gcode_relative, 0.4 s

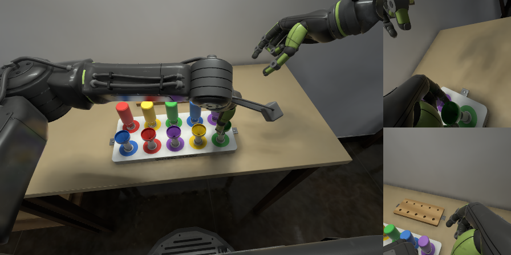R 455 -211 239, -8 58 -81, 100 1 -8, 37, tips 15 11 125, 15 82 125, 6 44 74, -10 40 66, -22 39 59. L 392 -128 98, -2 3 -100, -82 57 4, 23, tips 15 -20 124, 15 -70 125, 7 -45 63, -10 -42 56, -22 -42 51. Base. Camera 96 -10 486, 60 -6 -80, -10 -99 0

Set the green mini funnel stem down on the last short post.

T1 G91 G1 X0.0 Y0.0 Z0.0 A0.0 B0.0 C0.0 S36.8
T2 G91 G1 X0.1 Y-0.2 Z-10.9 A0.0 B0.0 C0.0 S7.6
T2 M100 (thumb) 1.3 -0.3 0.7
